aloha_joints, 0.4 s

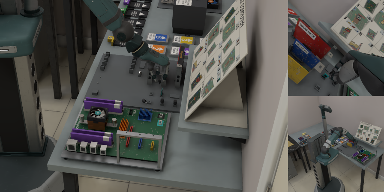R joints -81 51 91 -5 0, 155 664 75, 2 10 -99, 16 98 11, 1, tips 15 35 124, 16 57 125, 6 45 63. Torso joints 624. Base. Camera 1537 563 1040, -80 2 -60, 1 100 2
[-1.407, 0.886, 1.587, -0.083, -0.006, 0.01, 0.015, 0.035, 0.124, 0.016, 0.057, 0.125, 0.006, 0.045, 0.063, 0.624, 0.000, 0.000, 0.000]

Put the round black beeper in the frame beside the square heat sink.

[-1.405, 0.887, 1.587, -0.084, -0.006, 0.00, 0.016, 0.046, 0.121, 0.018, 0.047, 0.122, 0.006, 0.045, 0.063, 0.624, 0.033, 0.000, 0.001]
